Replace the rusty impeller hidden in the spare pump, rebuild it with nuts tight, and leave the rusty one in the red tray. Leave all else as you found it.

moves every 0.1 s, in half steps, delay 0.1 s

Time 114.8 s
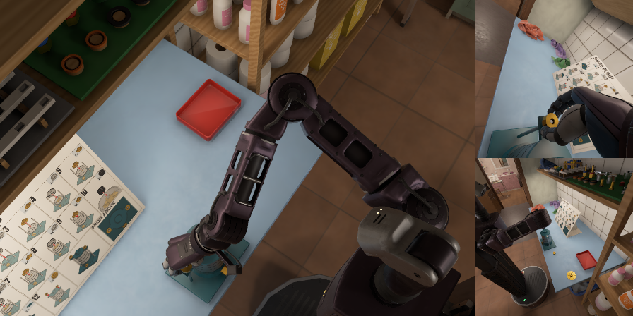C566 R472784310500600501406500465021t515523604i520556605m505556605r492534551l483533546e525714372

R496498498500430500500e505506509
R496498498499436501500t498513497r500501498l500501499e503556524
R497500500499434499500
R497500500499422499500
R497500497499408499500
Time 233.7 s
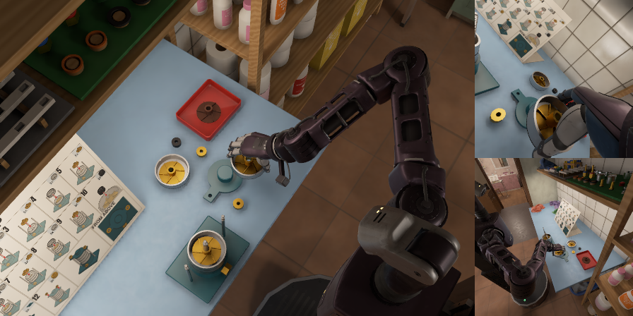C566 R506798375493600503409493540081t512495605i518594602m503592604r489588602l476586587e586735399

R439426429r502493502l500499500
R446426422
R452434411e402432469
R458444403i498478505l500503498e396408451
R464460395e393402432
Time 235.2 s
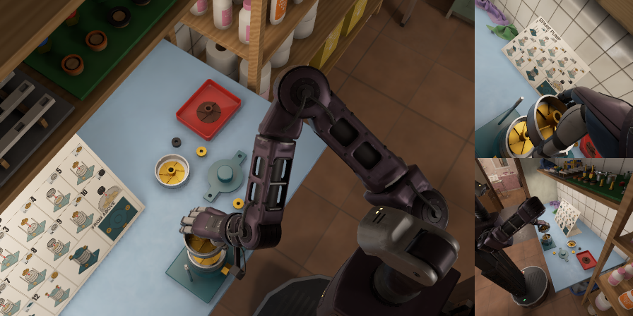C566 R483778323493600503409492540081t512495605i518594602m503592604r489589603l476589584e527700366

Rt500536500i497478505m501482502
hold
R503498497
hold
hold
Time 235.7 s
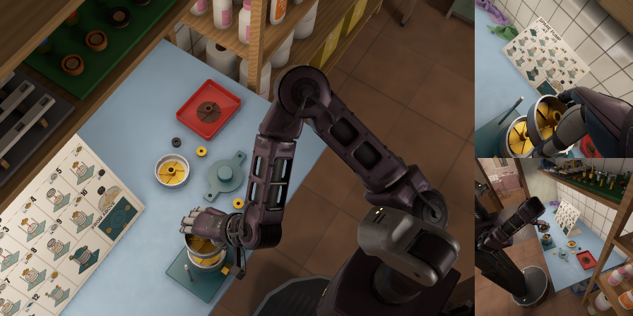C566 R483778323493600503409492540081t512495605i518594602m503592605r489588603l476589584e527700366

hold
R500506497
R500514497
R499518496
R497516497
R500518497
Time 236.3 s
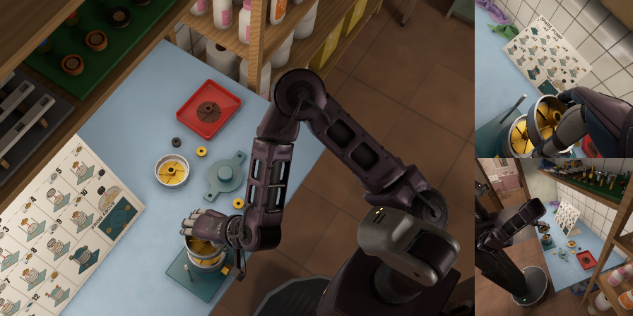C566 R483781322493600503409492540081t512495605i518594602m503592605r489588603l476589584e526702366

R500518497
R500518497501500501500
R500516497
R501516499
R501518499
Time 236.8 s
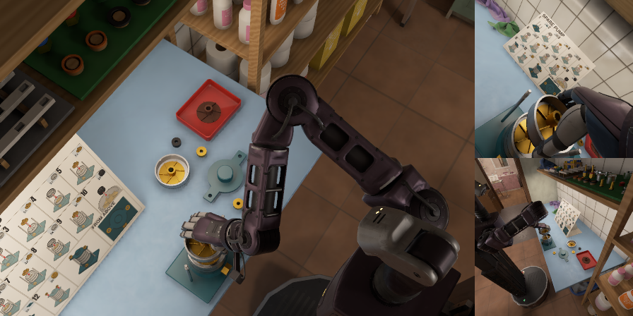C566 R483786322493600503409492540081t512495605i518594602m503592605r489588603l476589584e524706366

R501518499
R500518497
R500520497e495514494
R499524499e493516493
R499528499
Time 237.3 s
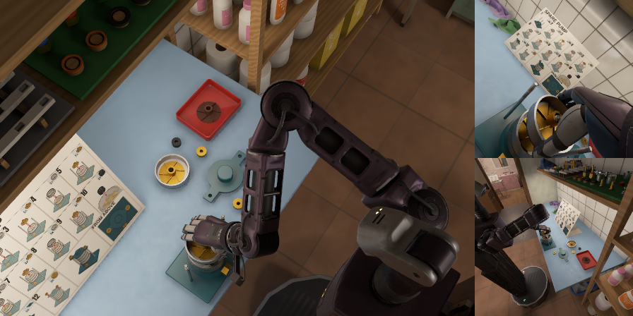C566 R483791323493600503409492540081t512495605i518594602m503592605r489588603l476589584e522710366

R499530499
R501532499
R501528499
R503520497
R500512497
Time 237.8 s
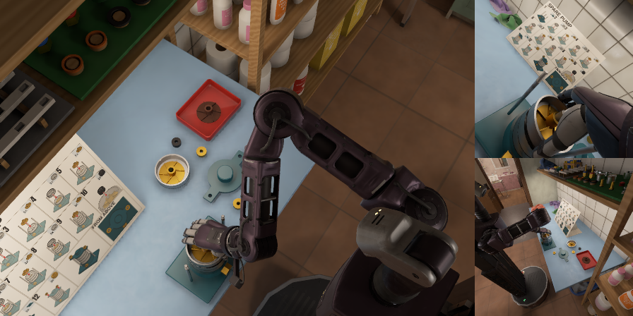C566 R483799323493600503409492540081t512495605i518594602m503592605r489588603l476589584e519717365

R500506497
hold
Rt499536500i498479505r502492502
hold
hold
R500498497500500500500
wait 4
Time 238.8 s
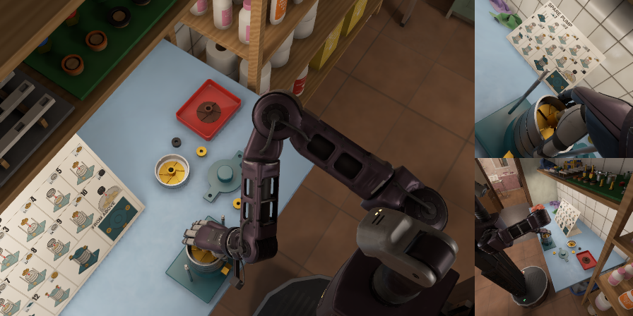C566 R483800323492600504409491540081t512495605i518594602m503592605r489588603l476589584e519719365

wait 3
R501502499t499525502i498485504m501488501r501494501
R501504499501500499500t499507502i499496502m500496501r500498500
R501504499500500497500t500499500i500501499m500501499r500501499l500501499
R501498499t500498500i500503498m500503498r500504498l500504498
R501478499t500498499i500504497m500505497r500506497l500506496
R499454499t500488494i500513489m500512491r501512493l499511491
R499426499t499484490i500510492l500507494e524438503
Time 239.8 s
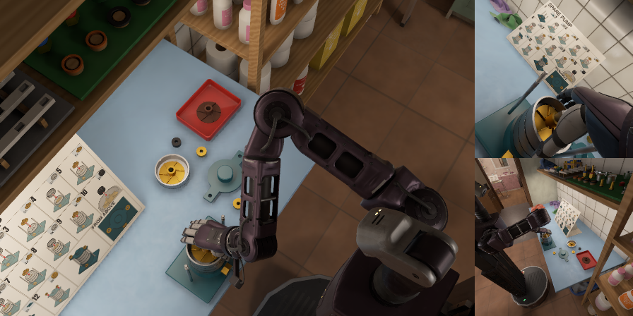C566 R483797323493600503409492540081t512489603i518599599m503596602r489593600l476594581e519717366

R500408500t498488493i500503498m500505496r501508495l500504496e535422503
R493408517i500496503e549428515
R482424540t501499499m500498501e558444529
R469456571t502500500
R461484591
